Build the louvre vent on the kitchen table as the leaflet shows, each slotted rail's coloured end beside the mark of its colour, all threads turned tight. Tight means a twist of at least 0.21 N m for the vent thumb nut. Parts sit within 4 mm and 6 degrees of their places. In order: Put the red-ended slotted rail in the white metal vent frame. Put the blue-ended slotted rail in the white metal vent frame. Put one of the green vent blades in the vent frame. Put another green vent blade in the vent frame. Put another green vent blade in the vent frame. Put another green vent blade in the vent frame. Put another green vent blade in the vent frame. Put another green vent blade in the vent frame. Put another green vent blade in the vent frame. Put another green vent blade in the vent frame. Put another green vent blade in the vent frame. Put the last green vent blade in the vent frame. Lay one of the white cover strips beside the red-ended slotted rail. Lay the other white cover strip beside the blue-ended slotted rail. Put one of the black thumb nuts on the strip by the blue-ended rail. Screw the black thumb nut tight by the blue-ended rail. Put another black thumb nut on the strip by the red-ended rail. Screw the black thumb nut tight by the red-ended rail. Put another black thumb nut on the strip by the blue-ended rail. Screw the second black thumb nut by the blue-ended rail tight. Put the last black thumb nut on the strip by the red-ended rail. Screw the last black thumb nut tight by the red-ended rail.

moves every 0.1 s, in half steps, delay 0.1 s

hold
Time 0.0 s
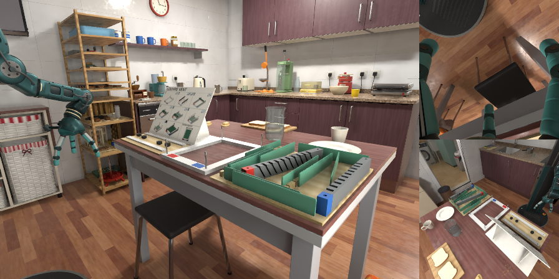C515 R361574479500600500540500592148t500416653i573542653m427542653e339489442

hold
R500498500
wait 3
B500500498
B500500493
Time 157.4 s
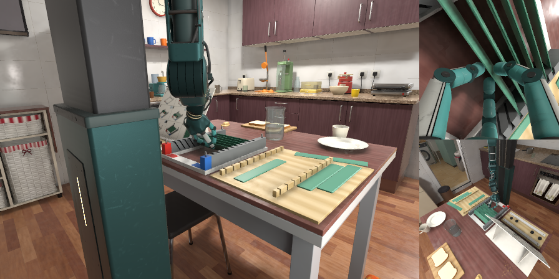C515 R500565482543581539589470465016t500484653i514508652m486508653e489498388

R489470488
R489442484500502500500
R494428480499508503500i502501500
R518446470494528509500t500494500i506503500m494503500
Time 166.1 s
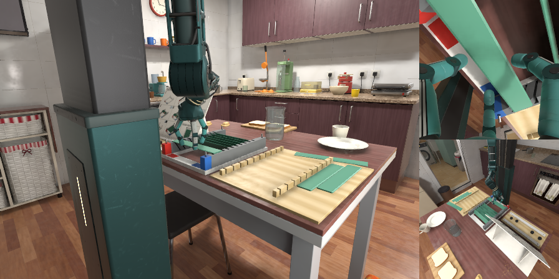C515 R483558465502600503596499472071t500457653i538522652m462522652e490498393

R493484497493470473500t500512500i490494500m510494500
R489496495494458463500t500512500i490494500m510494500
R488504494495452457500t500506500i491495500m506497500
R490508492498448455500t500504500i496498500m504497500
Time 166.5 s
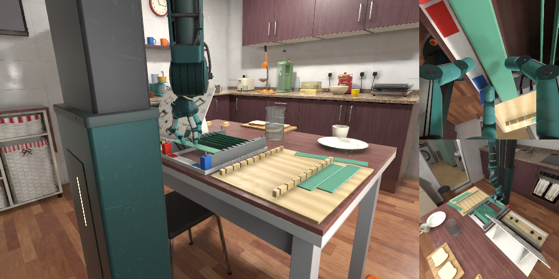C515 R482555464522598502597479494048t500469653i529517652m471517653e489498396

R489508491503448454500i499500500m501499500
R489508488505450455500t500506498i496497498m506496498
R489508488510450454500t500501500i499499500m502499500
R490508490517450457500t500499500
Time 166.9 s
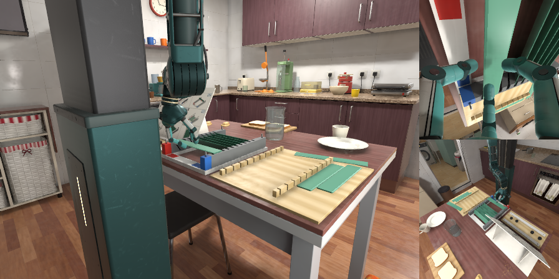C515 R481556463549586517581448526039t500474652i525514652m475514652e487498395

R492510488519448460500
R495510489521452464500
R495510489522456468500
R497518492517470479500
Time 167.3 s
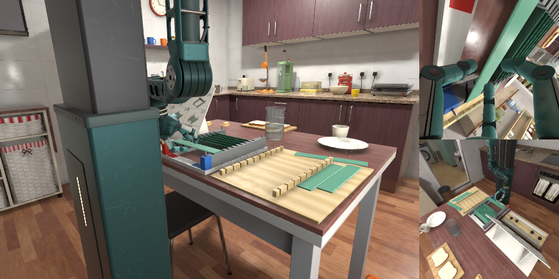C515 R480558461560565547551424541040t500472652i525514652m475514652e489498388

R498524494509482489500
R499518498
R499508498502498499500
hold
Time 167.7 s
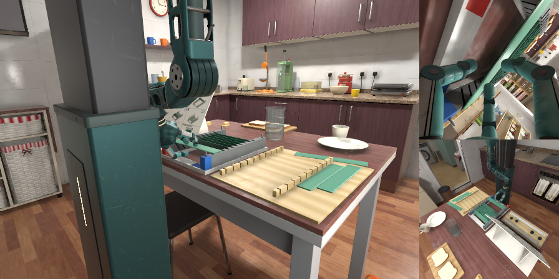C515 R479561461558557558540418541040t500471652i525514652m475514652e492498384

R500500500
R501500502
R506500505
R512500511
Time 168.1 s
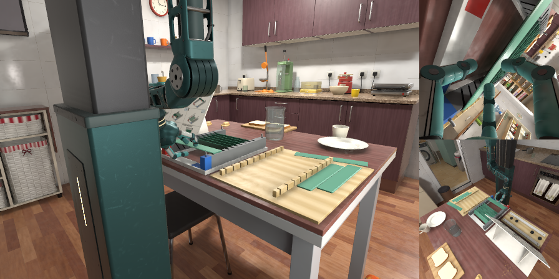C515 R479561461558557558540418541040t500471652i525514652m475514652e492498384

R516500516
R517500517
R516500516
R514500513t500503500i498499500m502499500
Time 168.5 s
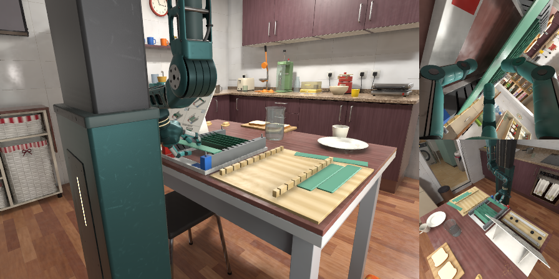C515 R482561464558557558540418541040t500471652i525514652m475514652e492498385

R507500507t500508500i493496500m507496500
Rt500502499i498499499m503498499
Rt500509497i487493495m513493495
Rt500503500i498499500m503498500
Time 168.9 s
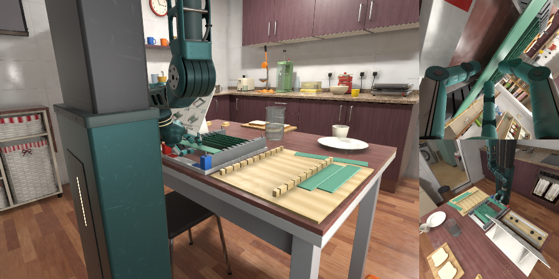C515 R484561466558557558540418541031t500476652i521512652m480512652e491498385

Rt500502501i498499501m502499501
Rt500501502i501500503m499500503
Rt500504498i495497498m505497498
Rt500513494i484491491m516491491
Rt500519491i477487486m524486485
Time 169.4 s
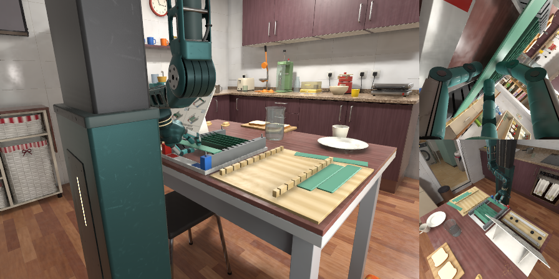C515 R484561465558557558540418541022t500481652i517510652m484510652e491498385

R500500500t500518491i479488486m523487485
R500500500t500521489i481489487m521488485
R500498500t500522488
hold
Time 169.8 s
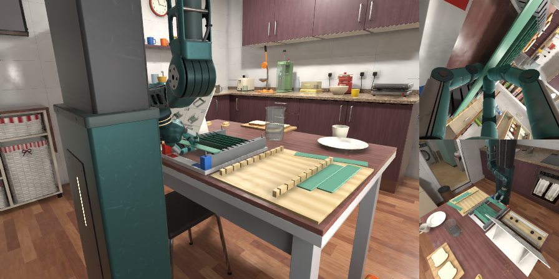C515 R484560466559556558540417540003t500484651i505503646m494504647e491498385

R500500500
R500492500
R502482499
R502472499
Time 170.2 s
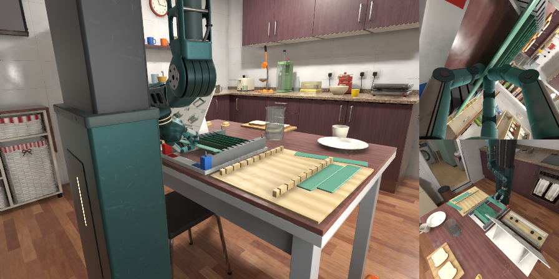C515 R484559466559556558540417540001t500486650i505503646m494503647e491498385

R504466502496500505500i483490488m519489487
R512470514489502512500
R523480523480502521500m519489486
R530488533475502527500t500519489i482489487
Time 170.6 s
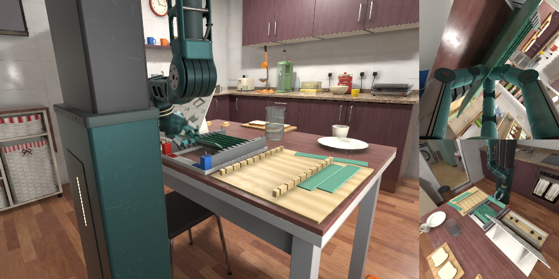C515 R485553466556561556543421543000t500488650i505503647m495503648e491498384

R534494535473502528500
R529496531477502523500
R519498521484502516500
R508498509491502508500m520489485
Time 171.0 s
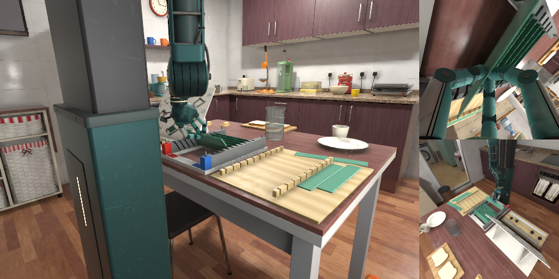C515 R490552472544579543557439555000t500488650i505503647m494503648e488498392

hold
hold
Ri482489486
hold
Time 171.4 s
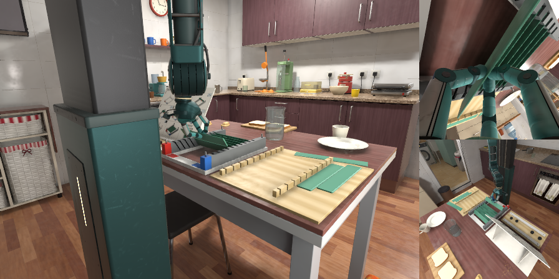C515 R491552473541582540559443557000t500488650i505503647m495503648e488498395

R502502503498500501500
R503504505495502503500
R506506505493504505500
R506508505493504507500
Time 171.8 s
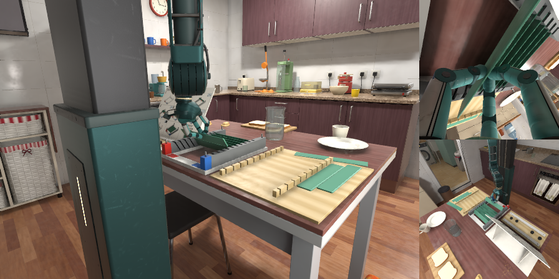C515 R492552474540583538560444557000t500488650i505503647m495503648e488498397

R506512505
R507514507498500501500
R507518507
R508520509
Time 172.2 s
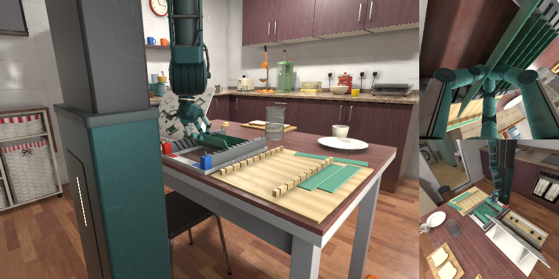C515 R493555475539586535563448558000t500488650i505503647m495503648e488497399

R511526509
R514530513
R514528513
R512524511
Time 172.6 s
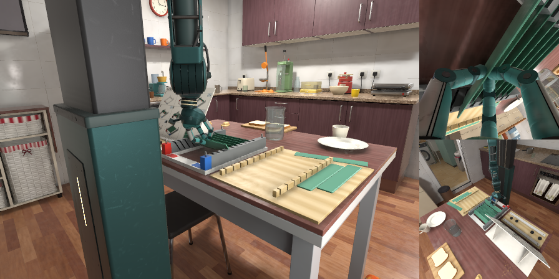C515 R495560477539585535563448558000t500488650i505503647m495503648e488497402

R508514504
hold
hold
R500500500t500514492i486492490m515491489
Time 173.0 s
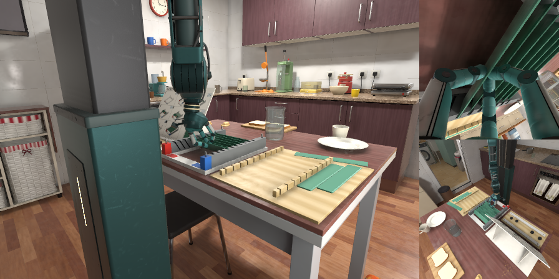C515 R497563479539585535563448558000t500488650i505503647m495503648e488497403

Rt500505498i495497497m505497497
Rt500501500i499500500m501500500
Rt500501500
hold
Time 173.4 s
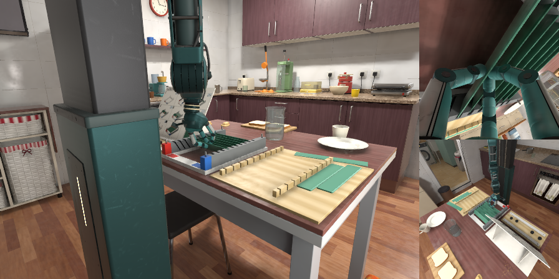C515 R497563479539585535563448558002t500487651i506503648m494504649e488497403

Rm502499499
hold
Rt500501498i500500499m500500499
hold
hold
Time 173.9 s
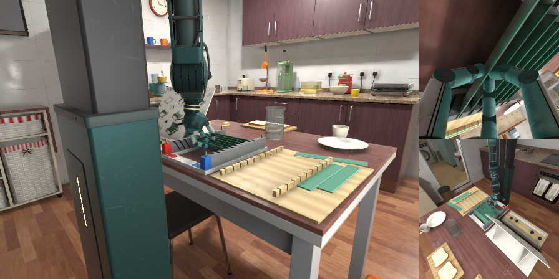C515 R497563479539585535563448558004t500486651i507504648m492504649e488497403

Rt500501498
hold
Rt500502499
Rt500502499
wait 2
Rt500498500i503502500m498501500
hold
Rt500497500i503502500
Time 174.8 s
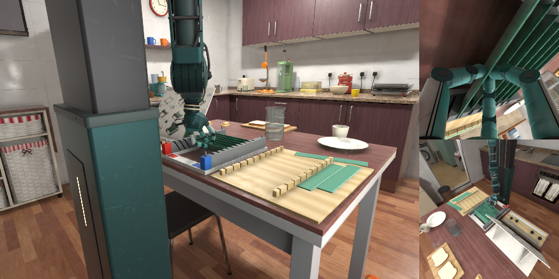C515 R497563479539585535563448558005t500485649i508504648m492505649e488497403

Rt500498501i503502501m497502501
Rt500497502i505503503m494503502
Rt500497503i506504504m493504503
Rt500497502i506503504m493504503
